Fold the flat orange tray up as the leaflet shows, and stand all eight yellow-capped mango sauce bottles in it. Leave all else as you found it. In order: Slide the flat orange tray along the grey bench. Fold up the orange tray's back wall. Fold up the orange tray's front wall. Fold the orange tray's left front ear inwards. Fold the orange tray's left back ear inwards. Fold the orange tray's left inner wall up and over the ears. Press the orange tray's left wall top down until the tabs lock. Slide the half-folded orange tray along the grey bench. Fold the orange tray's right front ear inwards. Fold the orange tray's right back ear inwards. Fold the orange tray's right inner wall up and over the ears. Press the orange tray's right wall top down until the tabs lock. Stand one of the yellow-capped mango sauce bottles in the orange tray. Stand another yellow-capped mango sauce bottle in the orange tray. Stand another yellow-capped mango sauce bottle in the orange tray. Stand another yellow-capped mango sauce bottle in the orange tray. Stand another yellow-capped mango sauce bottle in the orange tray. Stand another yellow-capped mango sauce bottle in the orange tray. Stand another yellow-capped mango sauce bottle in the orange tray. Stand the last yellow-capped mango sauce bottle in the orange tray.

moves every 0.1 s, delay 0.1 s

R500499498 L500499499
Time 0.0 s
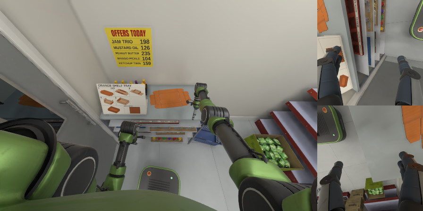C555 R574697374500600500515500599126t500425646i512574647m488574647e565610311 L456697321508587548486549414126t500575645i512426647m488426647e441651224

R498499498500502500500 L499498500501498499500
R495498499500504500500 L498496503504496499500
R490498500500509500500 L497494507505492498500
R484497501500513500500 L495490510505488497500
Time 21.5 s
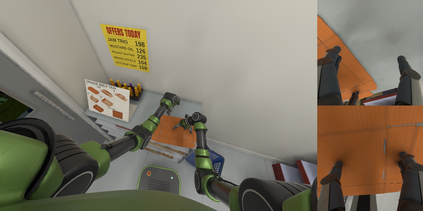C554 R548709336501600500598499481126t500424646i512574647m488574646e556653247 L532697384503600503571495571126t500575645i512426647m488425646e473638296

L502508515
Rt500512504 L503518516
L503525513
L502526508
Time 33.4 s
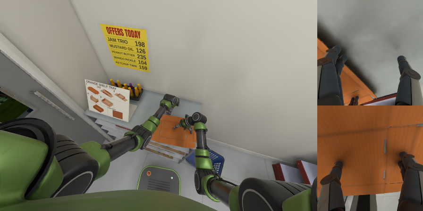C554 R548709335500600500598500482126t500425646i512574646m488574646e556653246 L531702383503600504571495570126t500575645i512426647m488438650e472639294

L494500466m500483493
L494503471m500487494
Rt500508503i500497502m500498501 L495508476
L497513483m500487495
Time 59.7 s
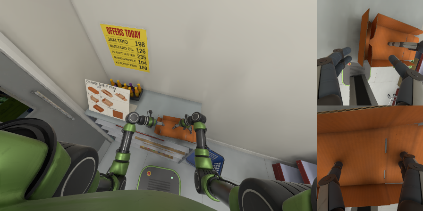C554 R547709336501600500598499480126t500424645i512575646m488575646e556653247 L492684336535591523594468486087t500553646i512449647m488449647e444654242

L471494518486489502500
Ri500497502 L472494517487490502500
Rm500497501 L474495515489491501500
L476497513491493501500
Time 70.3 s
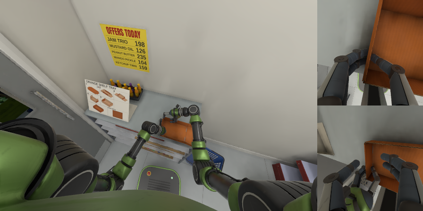C554 R515687351454588509586547482050t500467646i512532647m488537647e555651256 L500707333500594535598507482002t500508644i512490646m488487645e440654241

R482498505502501506500t500505500i500495500m500495500
R482498505501500506500t500505500i500495500m500495500
R482498505501500505500t500505500i500495500m500495500
R484500505501500505500t500505500i500495500m500494500
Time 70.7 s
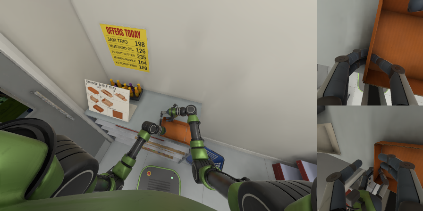C554 R508687353448585511583553482038t500473646i512526647m488531647e554651257 L500707333500593535598507482002t500508644i512490646m488487645e440654241

R486503505501500504500t500505500i500495500m500494500
R491507503501500503500t500505500i500495500m500494500
R495510501t500505500i500495500m500494500
R498510500t500505500i500495500m500494500
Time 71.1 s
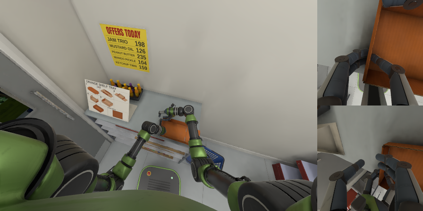C554 R504688354444582511580557483026t500479646i512520647m488524647e553651259 L500707333500593535598507482002t500508644i512490646m488488645e440654241

Rt500505500i500495500m500494500
R500502499t500505500i500495500m500494500
Rt500505500i500495500m500494500
Rt500505500i500495500m500494500
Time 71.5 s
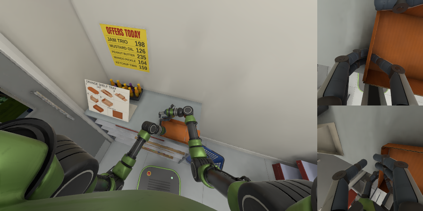C554 R503691355444582512580557483014t500485646i512515647m488518647e553651259 L500707333500593535598507482002t500508644i512490646m488488645e440654241

Rt500505500i500495500m500494500
Rt500505500i500495500m500494500
Rt500505500i500495500m500494500
R500500499500501500500t500505500i500495500m500494500 Lt500493497i500508497m500509496
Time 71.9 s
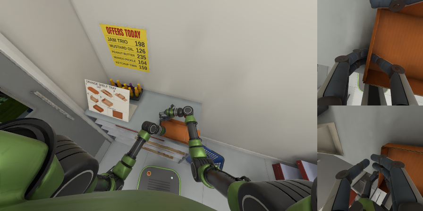C554 R503691355444582512580557483002t500491646i512509647m488511647e553651259 L500707333500593535598507482002t500508644i512490646m488488645e440654241

R500504498500506500500t500503500i500496500m500494500 Lt500485493i500514494m500515493
R499509497500510500500t500507497i500494498m500494498 Lt500481490i500518492m500518491
R499513497t500513493i500489495m500490495 L500504499t500481490m500518491
R500514497t500515492i500488494m500489494 L500505499i500518492
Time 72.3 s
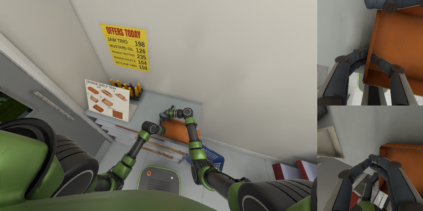C554 R503693354445582516579557477000t500496645i512505647m488505647e553651256 L500707333500594535598507482000t500507644i512491646m488488644e440654241

R502514498 L500507499m500518491
R504514497500501500500t500508496i500493497m500493497 L500510499
R505516497t500502499i500499500m500499500 L500512498
R505519496t500501500i500502501m500503501 L500514498
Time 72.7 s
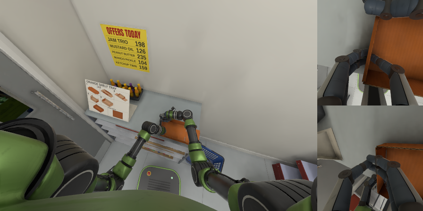C554 R504696355445582518578557476000t500496644i512500645m488500644e553652256 L500707334501593536598507482000t500507643i512491646m488488644e441654242

R504520496t500502499i500504501m500505502 L500514499t500479488i500518492m500515495
R503520496 L500514499
R502518497499500500500t500504498i500507503
Rm500510504
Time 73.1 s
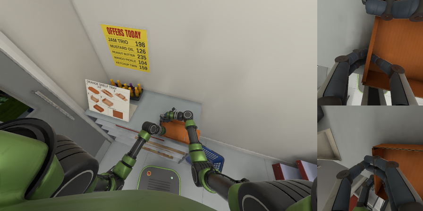C554 R505697355445582518578558476000t500491646i512495642m488495642e554652256 L501708334501593537598507482000t500506643i512490645m488488644e441654243

Rt500505498i500510504
R500514498t500505498 L499512499
R499509499 L499509499
R497503500t500505498i500511504 L499505499
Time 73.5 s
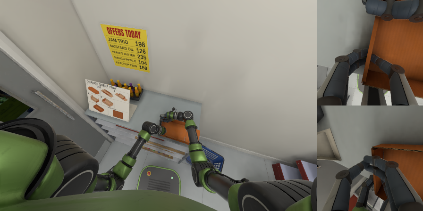C554 R505697355445582518578558476000t500491645i512495642m488495641e554652256 L501708334500593537598507482000t500506643i512490645m488488644e441654243

R495496501t500504499m500511505 L499502499
R494488502m500510504 L500500499
R495481501t500502499i500508503 L500500499
R497476500 L499499498
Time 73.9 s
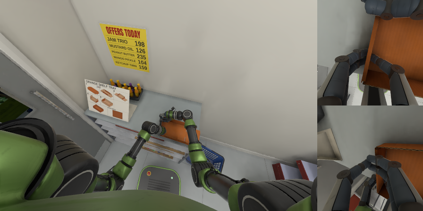C554 R503695354446582517578557475000t500494645i512502644m488502644e553652254 L500707333500594535598507482000t500507643i512490646m488488645e440654241

R499481499
R500490498
Rt500505498i500497499m500497499 L500500499t500484492i500513494m500511496
Rt500515492i500488495m500489495 Lt500486493i500512495m500509497
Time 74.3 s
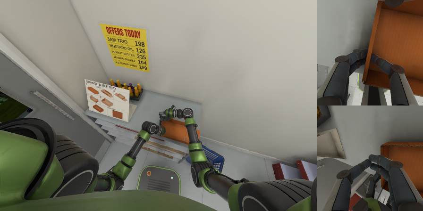C554 R503689354445582517578557475000t500494644i512506645m488506645e553652254 L500707332500594535598507482000t500507644i512490646m488488645e440654241

Rt500522486i500482491m500483491
R500498499t500515491i500488494m500488494 Lt500489495i500509497m500507498
R500491499t500507496i500494497m500495497 Lt500497498i500503499m500502499
R501484498t500500501i500499500m500500501 Lt500501500i500499500m500499500
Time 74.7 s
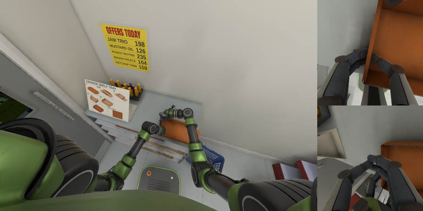C555 R503689354445582517578557475000t500499642i512502644m488503644e553652254 L500707332500594535598507482001t500508644i512490646m488488645e440654241

R505482497499500499500t500496502i500503501m500503501 Lt500502500i500498500m500498500
R512485495498501497500m500503501 L500499499t500503500i500497500m500497500
R524491493497504494500 L500494499t500505500i500495500m500495500
R535495489496506491500 L500486499t500516501i500487500m500486501
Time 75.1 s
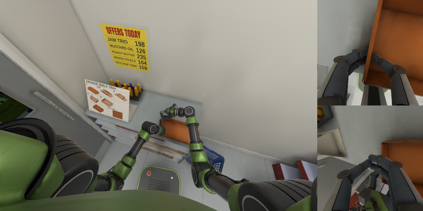C555 R506683353447583517579555474000t500496643i512505645m488506645e553652253 L500707332500594535598506482007t500511644i512488646m488485645e440654241

R548499486494509488500 L500475499t500522501i500481500m500480501
R555500482493510486500m500499500 L500467499m500485501
R557502476491512484500t500509496i500492497m500491497 L501464499i500489500m500492500
R555502469491512483500t500518489i500485492m500484492 L502466500499500500500t500504500m500498500
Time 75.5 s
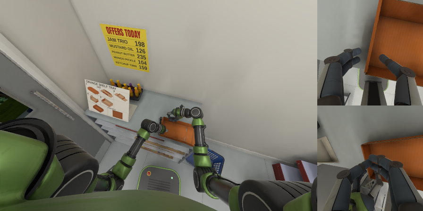C555 R523683348461591515583542462000t500495643i512505646m488506645e555653248 L500698332501594535598506482045t500531645i512470646m488468646e440654241

R548504459490513483500t500518489i500485492m500484492 L506475501497501501500
R540506451490512483500t500510494i500491496m500491496 L512484503494502501500t500501500
R531508444490512484500t500503499i500497499m500497499 L520493504490502501500
R524508441491511485500t500496502i500502501m500502501 L527497506487503501500
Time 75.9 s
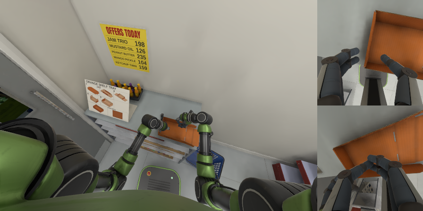C554 R539685334482598509582520446000t500499641i512503645m488503645e555654238 L503690333500595531598506480049t500534645i512467646m488467646e442654245

R519508443492510486500t500496502i500503501m500503501 L533500507484504502500
R516507449493509488500 L536501508483505502500
R512506460494507491500 L533503508484504502500
R508504472495505494500 L528507506487504502500
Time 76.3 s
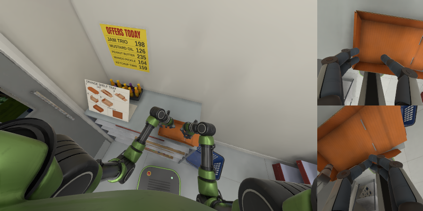C554 R547688315498600501576502435000t500496643i512505646m488506646e553654222 L514690336499599512597504475050t500534645i512467646m488467646e451654260

R503502485m500499500 L521516503491503501500
Rt500504498i500496498m500496498 L515525500494502500500
R499500497500500499500t500514493i500488495m500488495 L510534497496501498500
Rt500521486i500482490m500482490 L506536496
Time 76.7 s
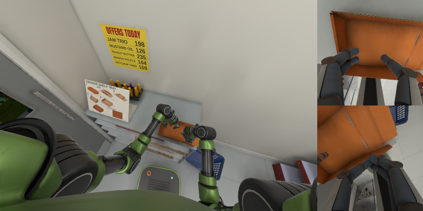C555 R548689310502600498574497433000t500496643i512505645m488505645e553653216 L521697337498600501596502471050t500534645i512467646m488467646e458651269

Rt500514492i500488494m500488494 L502532497
Rt500506497i500494498m500494498 L500524498
Rt500499501i500500501m500500501 L500517499
Rt500495502i500503501m500503501 L500512499
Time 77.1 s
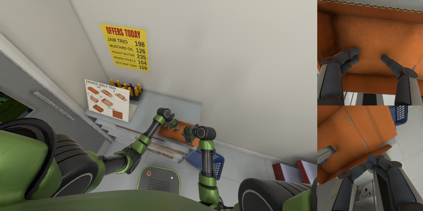C554 R548689310503600498574497433000t500498642i512503645m488503645e553653215 L523707336499600500596501471050t500534645i512467646m488467646e458651269

hold
L497509500i500501501m500500501
L492509504t500502501
L485509510
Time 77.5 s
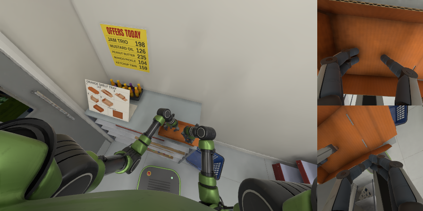C554 R549689310503600498574497433000t500495643i512506645m488505646e553653217 L523708337500600500596500471049t500534645i512467646m488467646e458651270

Rt500509496i500492497m500493497 L477509516
Rt500518490i500484493m500485493 L470509520t500499501
Rt500521487i500482491m500483491 L466509522i500496502m500496502
Rt500513492i500489494m500489494 L464509522t500497501m500495502
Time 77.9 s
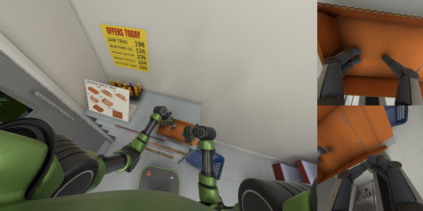C554 R548689310503600498574497433000t500498642i512503645m488503645e552653216 L516708342501600500596499471050t500538646i512471646m488470646e457651272

Rt500506497i500495497m500495497 L464509522t500495501i500494502m500494502
Rt500499501i500499500m500500501 L464509522t500494500i500493501m500493501
Rt500495503i500503502m500503502 L463509523i500491502m500492502
Rt500496502 L463509523t500493499i500491501m500491501
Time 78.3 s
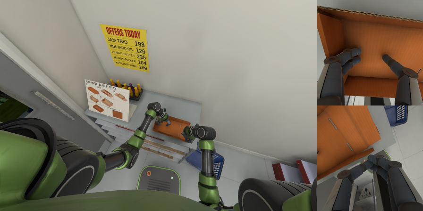C554 R548689310503600498574497433000t500498642i512504645m488504645e552653217 L505708350501600500596499471050t500537646i512471646m488471646e455650275

L463509523t500493500i500491502m500491502
Ri500501500m500501500 L464509523t500493500i500490502m500490502
L464509523t500493500
L464509522i500490501m500491501
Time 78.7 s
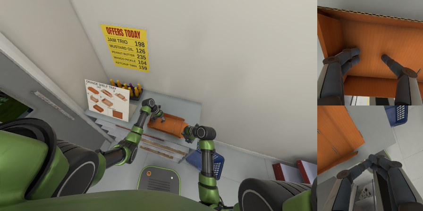C554 R548689310503600498574497433000t500495643i512505646m488505646e552653217 L494707358501600500596500471049t500535646i512469647m488468647e453649280

L464509522t500494499m500491501
Rt500509495i500492496m500492496 L465509522i500491501
Rt500518489i500485492m500485492 L469509519
Rt500520487i500482491m500483491 L475510514t500497500
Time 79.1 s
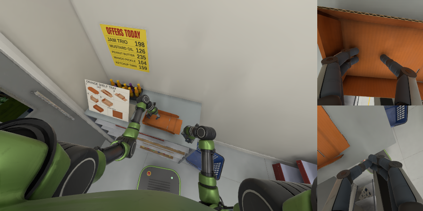C554 R548689310503600498574497433000t500497642i512504645m488504645e552653217 L483708366500600501596500471049t500532645i512466646m488466646e451647285

Rt500513493i500489495m500489495 L484511507500500501500t500498500
Rt500505498i500495498m500495498 L492512502500500502500m500494501
Rt500498501i500500501m500500501 L496512499500500502500t500499500i500494501
Rt500495503i500503502m500503502 Li500495501m500496501
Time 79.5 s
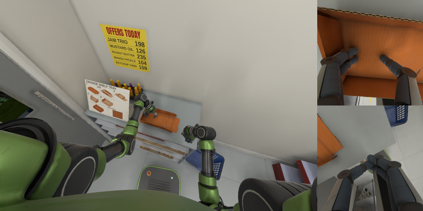C554 R548689310503600498574497433000t500499641i512503645m488503645e553653217 L480708369499600501596501471050t500531645i512464647m488464647e450646289

Rt500495502i500503501m500503501 Lt500501501i500496501m500497501
Lt500502501
Li500497501m500498501
Lt500503501i500497501
Rt500510495i500492496m500492496 Lt500503502i500497501m500498501
